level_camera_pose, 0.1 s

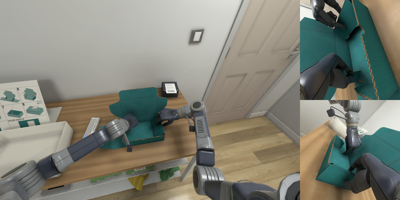R 57 602 421, -38 92 10, -92 -39 4, 12, tips 15 27 124, 16 63 125, 6 44 68, -10 41 61, -22 40 55. L -130 617 416, -40 83 39, -77 -8 -63, 0, tips 10 -41 123, 16 -52 125, 6 -45 63, -10 -43 56, -22 -42 51. Base. Camera 658, 0 69 72, 100 0 0
R514651355462592510408461504012t500500500i500500500m500500500r500500500l500500500 L468654354460583539423492437000t500500500i500500500m500500500r500500500l500500500 B500500500

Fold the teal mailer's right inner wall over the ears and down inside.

R514650355448585508415448506014t500499500i500504499m500500501 L467656354460584538423491437000t505467483i507533480l501501501
